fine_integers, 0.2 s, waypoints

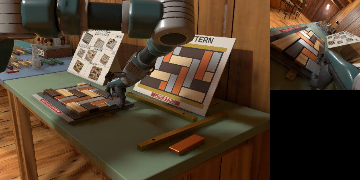R 477 -141 867, 10 17 -98, 41 89 19, 19, tips 17 23 107, 17 69 108, 6 45 63, -11 43 55, -22 42 51. Base. Camera -379 -698 1232, 84 46 -29, 47 -88 -2
47726,-14091,86749,6628,29909,2862,1923,1681,2257,10702,1718,6888,10781,618,4471,6276,-1053,4316,5546,-2213,4221,5076,0,0,0

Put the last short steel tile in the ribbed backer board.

47716,-14096,86773,6624,29914,2856,2039,1681,2104,10704,1700,6984,10779,620,4479,6277,-1075,4351,5523,-2144,4132,5133,3,2,0
